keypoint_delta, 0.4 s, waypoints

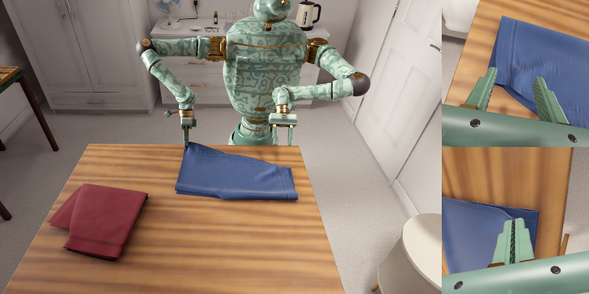R -158 821 1006, -2 87 -49, -16 48 87, 3. L 256 744 916, -5 65 -76, -100 -3 5, 50. Base. Camera 866, 0 64 77, 100 0 0

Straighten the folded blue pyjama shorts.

R500499499502495490497507512 L500500500 B500500500
